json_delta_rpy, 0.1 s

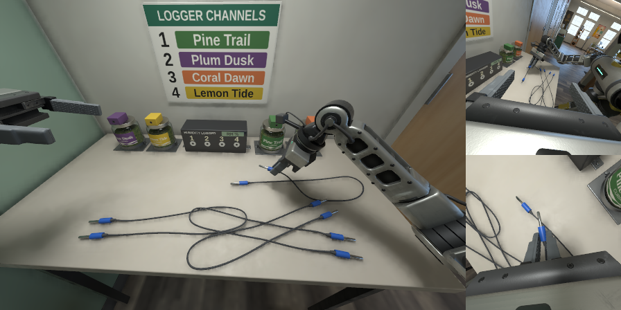R 474 -104 900, 17 39 -90, 92 -40 0, 13. L 343 285 1114, 20 -96 -19, -97 -22 11, 110. Base. Camera 126 5 1229, 78 5 -63, 6 -100 0

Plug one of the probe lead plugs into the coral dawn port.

{"right": {"position": {"x": 5.2, "y": -11.3, "z": 4.4}, "rotation": {"roll": 0.0, "pitch": 0.0, "yaw": -4.2}, "grip": 0.00}}
